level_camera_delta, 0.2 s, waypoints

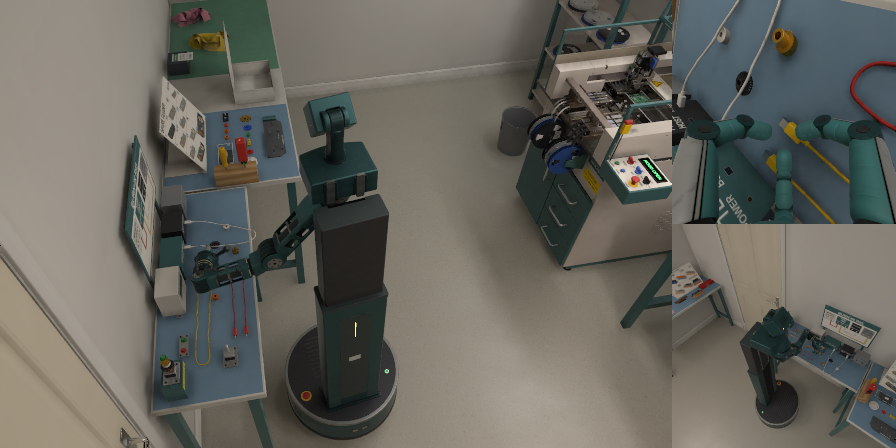R -514 1717 1295, -6 82 57, 9 57 -82, 30, tips 0 -24 137, 20 12 137, -21 12 137. Base. Camera 2606, -1 75 66, 100 1 0

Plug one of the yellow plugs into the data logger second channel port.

R501516500501499501499t500501500i501500500m500500500 B500500500
